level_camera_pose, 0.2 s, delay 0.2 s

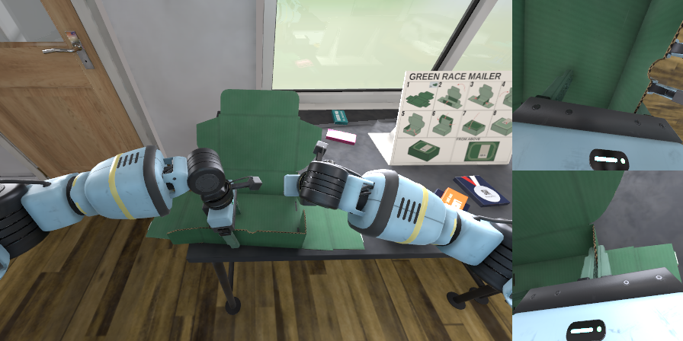R 122 441 368, 2 77 64, 100 -1 -2, 3. L -54 490 270, 22 98 -3, 1 -3 -100, 86. Base. Head 0 46. Camera 508, 0 72 70, 100 0 0
R531610342502577564600499498003 L486622318522598497501497400086 B500500500 E500500

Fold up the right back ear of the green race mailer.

R530619337501581558600499500003 L486624318521598495501495400087 E501500
